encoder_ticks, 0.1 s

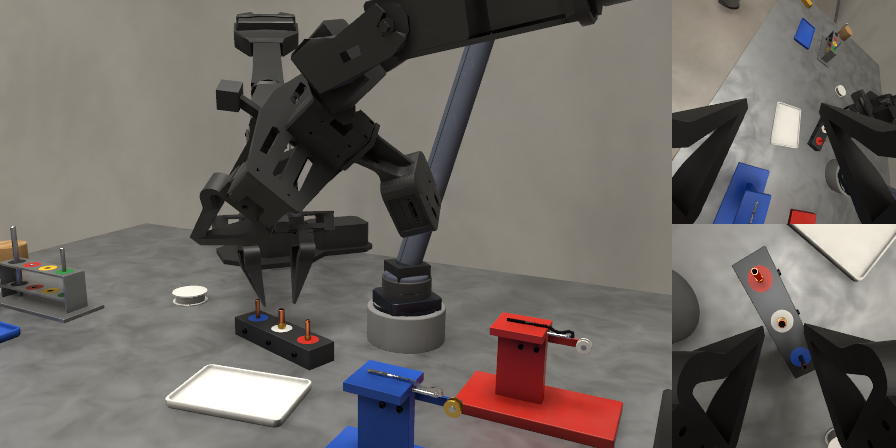R joints 76 13 106 2 46 165, 158 -39 65, 3 26 -97, 100 -1 3, 36. L joints 50 -35 135 7 29 -157, 262 209 227, 45 -63 -63, -50 -76 41, 66. Camera 340 694 321, -33 -92 -21, -94 33 -1
2917,2198,3250,2076,2575,3928,36,2618,1649,3584,2131,2384,257,66

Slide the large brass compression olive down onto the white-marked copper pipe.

2917,2143,3257,2072,2618,3935,55,2618,1649,3584,2131,2384,257,66
